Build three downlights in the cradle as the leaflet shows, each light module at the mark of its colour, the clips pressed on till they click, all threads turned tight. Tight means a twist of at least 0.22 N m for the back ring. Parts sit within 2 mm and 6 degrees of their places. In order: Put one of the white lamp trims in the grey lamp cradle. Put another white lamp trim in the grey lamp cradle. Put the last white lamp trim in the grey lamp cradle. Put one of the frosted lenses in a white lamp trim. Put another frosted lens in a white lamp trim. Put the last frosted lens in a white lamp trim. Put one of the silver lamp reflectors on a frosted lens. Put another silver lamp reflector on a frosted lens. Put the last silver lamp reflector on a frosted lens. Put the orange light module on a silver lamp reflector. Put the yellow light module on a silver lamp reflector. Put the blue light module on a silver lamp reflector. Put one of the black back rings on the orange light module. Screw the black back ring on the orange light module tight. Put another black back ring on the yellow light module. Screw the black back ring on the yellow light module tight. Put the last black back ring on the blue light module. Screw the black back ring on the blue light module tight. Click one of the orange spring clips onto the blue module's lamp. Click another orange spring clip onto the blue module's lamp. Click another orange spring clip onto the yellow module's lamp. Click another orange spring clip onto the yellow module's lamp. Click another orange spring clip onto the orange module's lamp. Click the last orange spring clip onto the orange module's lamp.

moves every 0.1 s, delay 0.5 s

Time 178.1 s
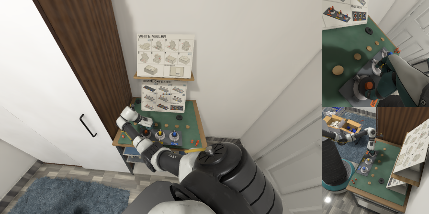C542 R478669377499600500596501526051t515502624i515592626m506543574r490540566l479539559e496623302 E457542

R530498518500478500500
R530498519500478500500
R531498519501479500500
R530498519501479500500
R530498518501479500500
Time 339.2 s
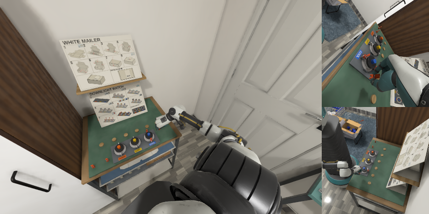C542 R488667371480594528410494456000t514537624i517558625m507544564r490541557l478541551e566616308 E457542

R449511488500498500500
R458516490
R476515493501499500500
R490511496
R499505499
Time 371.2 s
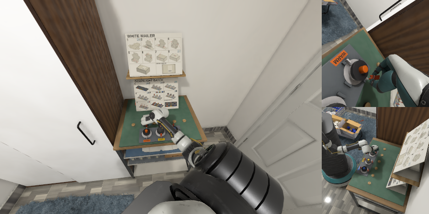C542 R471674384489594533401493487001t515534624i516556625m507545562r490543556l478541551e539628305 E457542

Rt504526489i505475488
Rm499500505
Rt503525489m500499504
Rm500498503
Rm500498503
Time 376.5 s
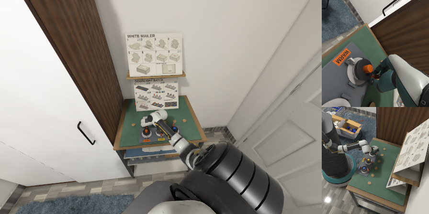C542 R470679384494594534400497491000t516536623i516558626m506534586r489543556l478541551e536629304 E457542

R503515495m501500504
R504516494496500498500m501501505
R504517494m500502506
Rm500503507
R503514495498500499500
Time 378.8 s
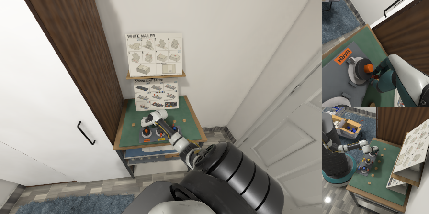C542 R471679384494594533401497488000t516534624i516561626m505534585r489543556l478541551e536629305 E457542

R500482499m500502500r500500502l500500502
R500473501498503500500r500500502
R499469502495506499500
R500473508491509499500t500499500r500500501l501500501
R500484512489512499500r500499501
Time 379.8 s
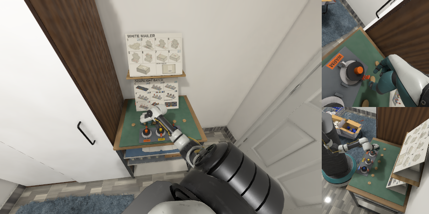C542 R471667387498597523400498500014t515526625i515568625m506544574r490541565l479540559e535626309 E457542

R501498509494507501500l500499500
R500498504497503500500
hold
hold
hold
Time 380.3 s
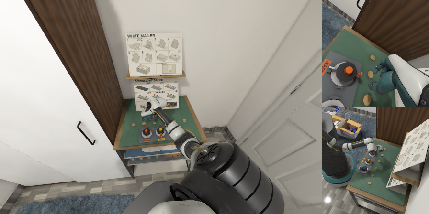C542 R472667394500600503402500521015t515526625i515568625m506544574r490540566l479540559e529620317 E457542

hold
B505497504
B514493511
B525488520
B534484527
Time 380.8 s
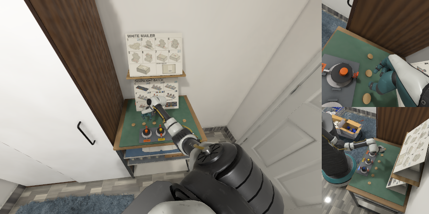C542 R472667395500600500403500524015t515526625i515568625m506544574r490540566l478539559e527619319 E457542

R497502504 B541481532
B545479535
B545479535
B542481533
B538484529
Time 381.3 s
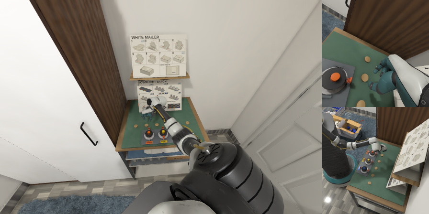C542 R472666396500600500403500524015t515526625i515568625m506544574r490540566l478539559e526619321 E457542

B530488522
B520493515
B509498507
hold
hold
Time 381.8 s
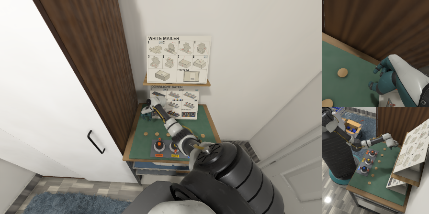C542 R470667393500600500403500524015t515526625i515568625m506544574r490540566l478539559e523620316 E457542

hold
hold
hold
hold
hold
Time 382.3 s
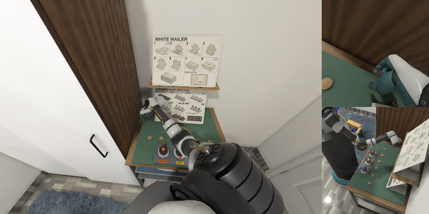C542 R467666393500600500403500524015t515526625i515568625m506544574r490540566l478539559e520620316 E457542

hold
R498499499
hold
Re512500505
R498501500e514504505
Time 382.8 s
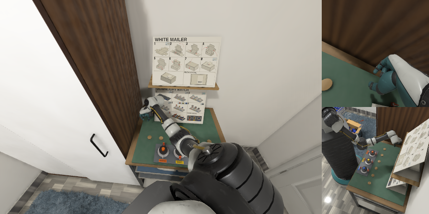C542 R466666393500600500403500524015t515526625i515568625m506544574r490540566l478539559e519620316 E457542

Re515507505
Re515508506
Re515510506
Re516512507
R498500500e516514508
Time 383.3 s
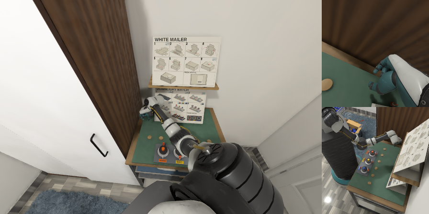C542 R466665394500600500403500524015t515526625i515568625m506544574r490540566l478539559e519620317 E457542

Re517515509
Re517516509
R498499500e518516510
Re517516510
Re517515511
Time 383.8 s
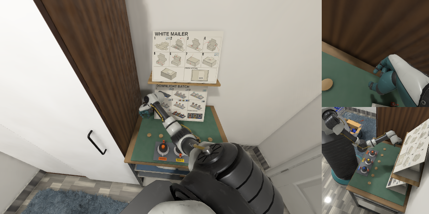C543 R467656393500600500403500524015t515526625i515568625m506544574r490540566l478539559e521618317 E457542

Re518514511
Re518514511
Re518514511
Re518513512
R498501500e518511511
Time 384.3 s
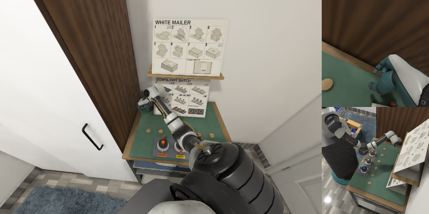C543 R469645391500600500403500524015t515526625i515568625m506544574r490540566l478539559e525617319 E457542

Re518509510
Re518507509
R497502500e517506508
Re517504507
hold
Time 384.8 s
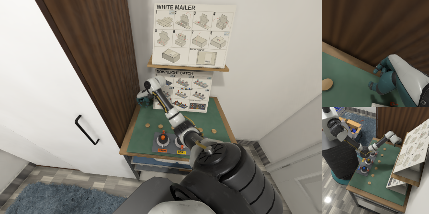C545 R472633389500600500403500524015t515526625i515568625m506544574r490540566l478539559e529614320 E457542

R498502501e517499505
hold
hold
hold
hold
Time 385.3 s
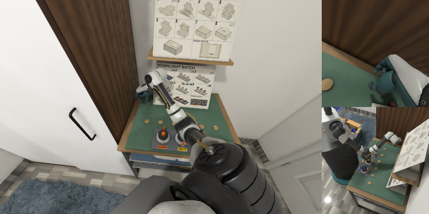C546 R474626387500600500403500524015t515526625i515568625m506544574r490540566l478539559e531611321 E457542

hold
R498501502500501500500
R498499506501502500500
R500499517504506499500
R502502529507509499500
R503505538509512498500
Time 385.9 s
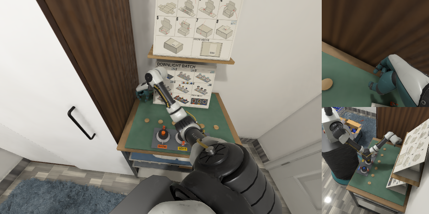C546 R474625387500600500403500524015t515526625i515568625m506544574r490540566l478539559e531611321 E457542

R504508542510514498500
R503508542511514497500
R504509540510514497500
R503508535509512497500
R502508530508510497500
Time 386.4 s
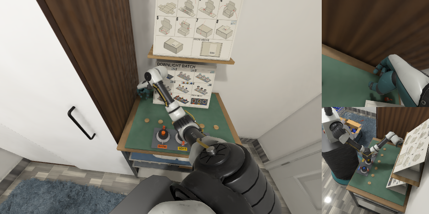C546 R476625397501600508406498535015t515526625i515568625m506544574r490540566l478539559e528610323 E457542

R501505522506507498500
R500504514503505498500
hold
R498502502
R498501500501500500500
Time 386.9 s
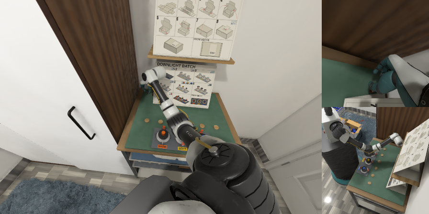C546 R479628416509597521416496554015t515526625i515568625m506544574r490540566l478539559e520607324 E457542

hold
hold
R499501500
R501501500
R503501499
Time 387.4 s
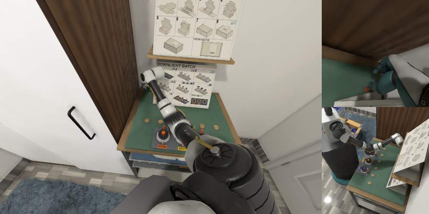C546 R479628420511597524418495558015t515526625i515568625m506544574r490540566l478539559e518606324 E457542

R505501499
R505501499
R504501499
R503501499
R504501499
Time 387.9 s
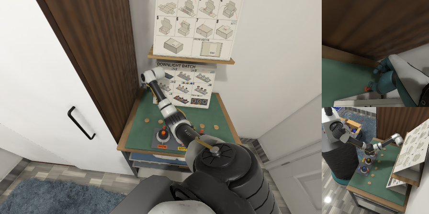C546 R481628419511596524418495558015t515526625i515568625m506544574r490540566l478539559e519607324 E457542

R505501500
R505502500
R505502499
R505502499t499499500
R505502499
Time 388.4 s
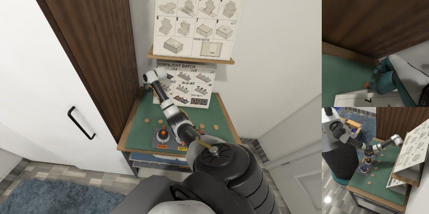C546 R483628419511596524418495558015t515526625i515568625m506544574r490540566l478539559e522607324 E457542

R505502500t498498500
R506502500
R506501500t498497500
R505501499
R504501499t498497500
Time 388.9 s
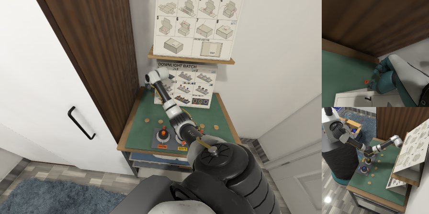C546 R486628419511596524419495558013t516528625i515568625m506544574r490540566l478539559e525608324 E457542

R505501499
R505501500
R505501499
R504501499
R504501499
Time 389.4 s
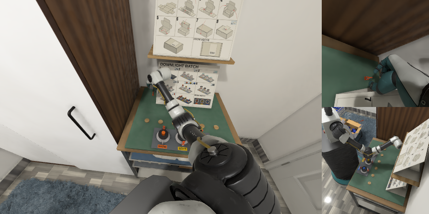C546 R490628419511596524419495558014t515527624i515568625m506544574r490540566l478539559e529608324 E457542

hold
Rt500498500
hold
hold
hold
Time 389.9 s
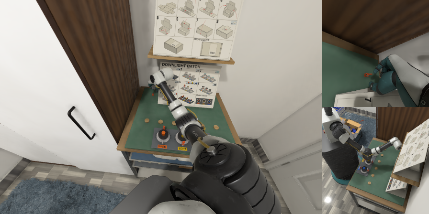C546 R493628418511596524419495558015t514526624i515568625m506544574r490540566l478539559e533608324 E457542

Rt501501500
R497502500t501502500
R495503501
R495504501t500501500
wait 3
R495501501500503500500
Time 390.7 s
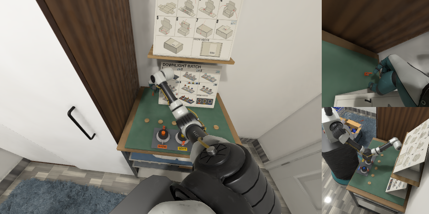C546 R493629418511596524418495558015t515526624i515568625m506544574r490540566l478539559e532608324 E457542

R492501502500507500500
R490502504500512500500
R490502505500516499500
R491502506500519499500
R491502506500520500500
